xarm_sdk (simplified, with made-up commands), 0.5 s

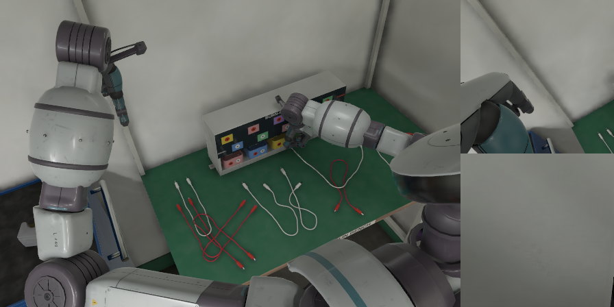R 790 -210 44, 10 40 -91, -2 -91 -41, 0, tips 21 48 133, 28 65 136, 9 55 79. L 686 376 607, 0 0 -100, -100 0 0, 84, tips 22 14 152, 22 -126 154, 8 -55 93. Base. Camera -124 405 1190, 64 -25 -73, -43 -90 -8
right.set_servo_cartesian([790.4, -209.9, 44.0, -155.8, -5.0, -3.6])
right.set_gripper_position(0)
right.move_thumb(21.1, 48.3, 133.3)
right.move_index(27.8, 65.5, 136.0)
right.move_middle(8.9, 55.5, 78.8)
left.set_servo_cartesian([685.6, 376.1, 606.7, 179.9, -0.1, -90.2])
left.set_gripper_position(597)
left.move_thumb(21.5, 13.8, 151.9)
left.move_index(21.8, -125.6, 154.0)
left.move_middle(8.2, -54.8, 93.2)
base.move(0.0, 0.0, 0.0)

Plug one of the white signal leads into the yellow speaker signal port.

right.set_servo_cartesian([791.3, -210.2, 43.0, -155.7, -5.1, -3.6])
right.move_thumb(27.0, 64.8, 124.0)
right.move_index(31.1, 48.9, 125.2)
right.move_middle(8.8, 55.5, 79.4)
left.set_servo_cartesian([687.1, 376.1, 605.4, 179.8, -0.1, -90.2])
left.move_thumb(21.5, 13.7, 151.9)
left.move_index(21.6, -129.6, 152.5)
left.move_middle(8.2, -54.1, 93.5)
base.move(0.1, 0.1, 0.0)
